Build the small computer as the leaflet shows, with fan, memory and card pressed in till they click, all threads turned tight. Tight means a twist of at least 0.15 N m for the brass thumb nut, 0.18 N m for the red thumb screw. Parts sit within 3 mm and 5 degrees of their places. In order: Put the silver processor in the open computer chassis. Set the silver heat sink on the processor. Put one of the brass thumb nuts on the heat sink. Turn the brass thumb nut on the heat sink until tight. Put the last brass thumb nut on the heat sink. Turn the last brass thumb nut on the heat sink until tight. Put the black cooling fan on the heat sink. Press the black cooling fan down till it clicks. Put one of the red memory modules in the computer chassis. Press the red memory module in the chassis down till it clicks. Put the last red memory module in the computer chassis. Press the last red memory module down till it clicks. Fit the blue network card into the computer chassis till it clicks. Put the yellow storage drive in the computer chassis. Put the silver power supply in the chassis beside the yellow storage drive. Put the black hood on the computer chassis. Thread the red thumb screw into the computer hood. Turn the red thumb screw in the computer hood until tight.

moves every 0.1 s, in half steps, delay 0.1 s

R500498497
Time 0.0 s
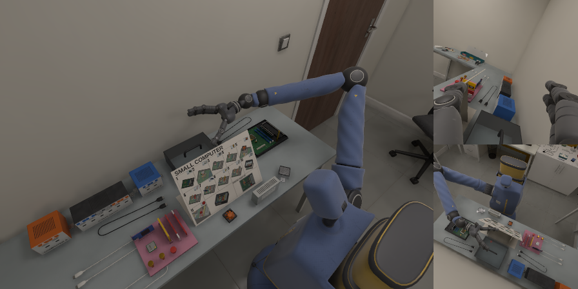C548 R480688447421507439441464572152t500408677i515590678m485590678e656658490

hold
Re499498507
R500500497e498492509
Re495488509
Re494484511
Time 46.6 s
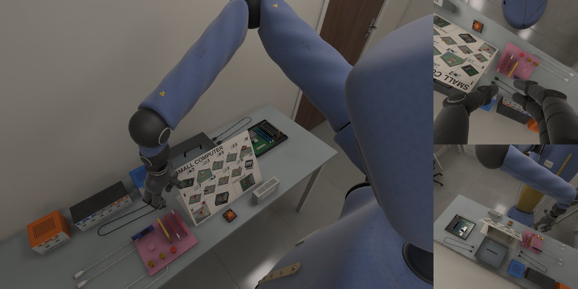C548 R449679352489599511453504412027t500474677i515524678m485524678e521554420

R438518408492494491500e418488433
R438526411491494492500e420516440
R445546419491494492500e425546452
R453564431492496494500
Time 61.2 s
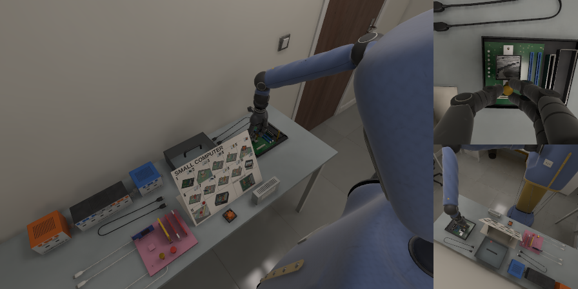C548 R551746491500600500582500557008t500485677i515515677m485516678e630600443

R499496494
R502496494
R504496495
R504496495
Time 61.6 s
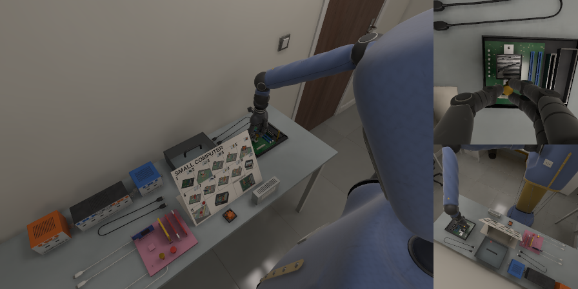C548 R551746490500600500582500557008t500485677i515515677m485516678e630600443

R504496498
R502496501
hold
R497496500
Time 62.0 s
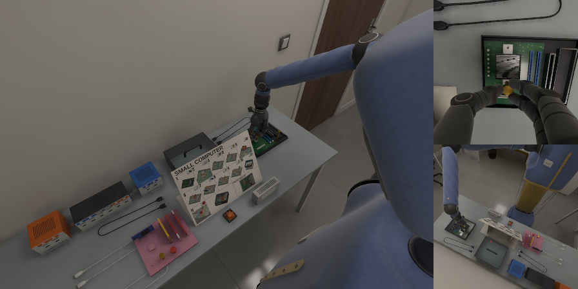C548 R551746491500600500582500557008t500485677i515515677m485516678e631600443

hold
R497496497
hold
R499496494
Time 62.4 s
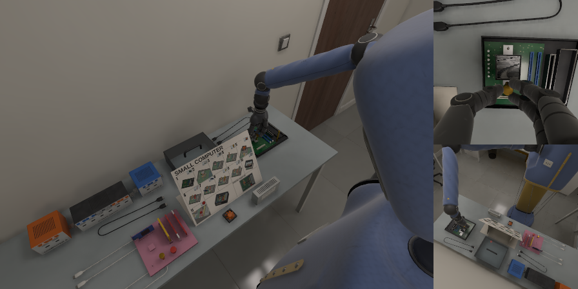C548 R551746491500600500582500557008t500485677i515515678m485516678e630600443

hold
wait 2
R500498497
R500502497498502499500
R500506497
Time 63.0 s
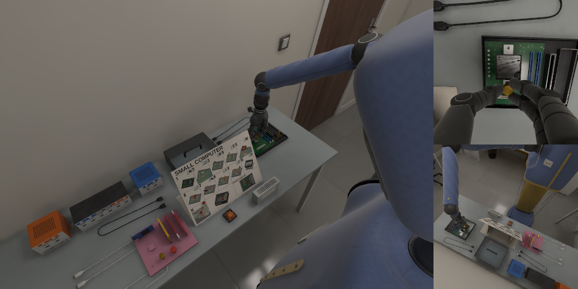C548 R551746490500600500582500557008t500485677i515515678m485516678e630600443

hold
hold
hold
hold
hold
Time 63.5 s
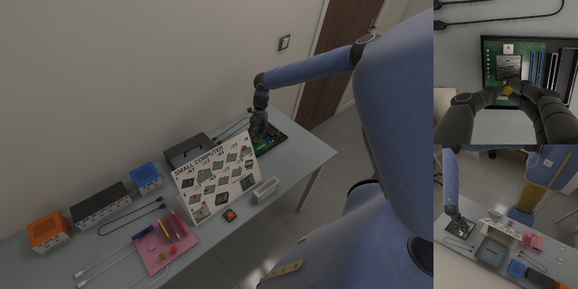C548 R551748491500600499583500556008t500485677i515515678m485516678e629601444

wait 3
R501496498502516501500i500493497m500492496
R501496498502534501500
R501496498502556501500t500508497i500495498m500493497
R500496500500574500500m500494498
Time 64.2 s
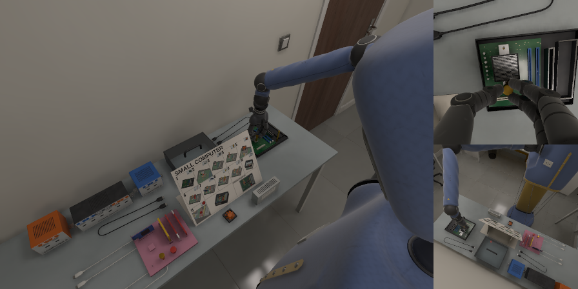C548 R551748491500600500591500541008t500485677i515515677m485516677e630602443

R501496498500586500500
R501496498500594500500t500507497e501518498
R503496500500598500500m500494498
R501496498500598500500i500496498
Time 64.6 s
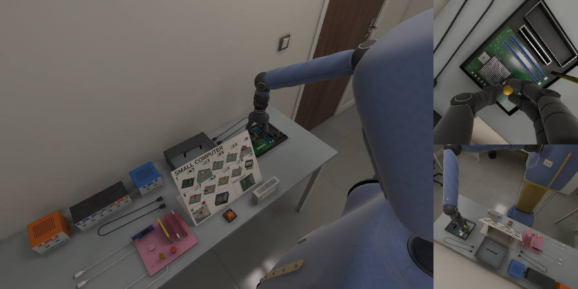C548 R551748491499600500597500475009t500484677i515515677m485516678e632606443

R503496497500598500500
R503496497500598500500
R503496497500598500500e497516500
R503496497500596500500
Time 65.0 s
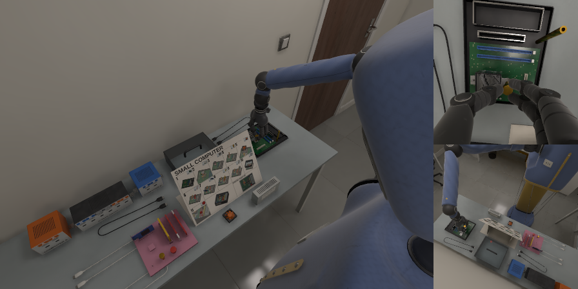C548 R551748492499600500554500416009t500484677i515515677m485515677e634610441

R501496496500596500500
R501496496500598500500m500495498
R502496494500598500500
R502496494500598500500i500497499e498516499
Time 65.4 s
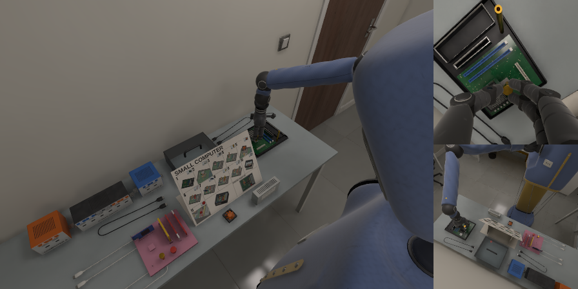C548 R552748492499600500483500401009t500484677i515515677m485515678e636613441

R499496494500598500500
R499496494500598500500
R499496494500596500500
R499496494500596500500e496516499
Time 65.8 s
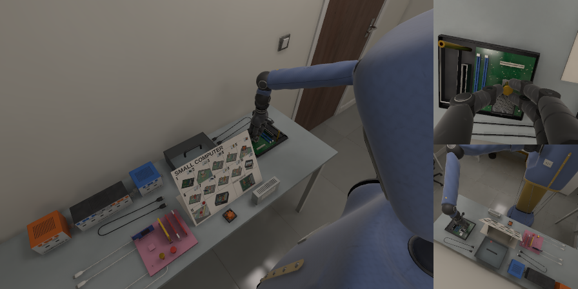C548 R552748492500600500421500439009t500484677i515515677m485516677e638617440

R498496493500598500500
R498496493500598500500
R497496495499598502500e500516497
R497494495502596501500
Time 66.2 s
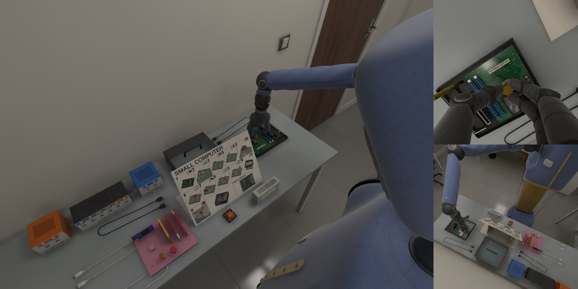C548 R553748491500600500400500499009t500484677i515515677m485516677e638620439

R497494495502596501500
R495496496500598500500
R495496496500598500500e497514497
R495494496502598501500
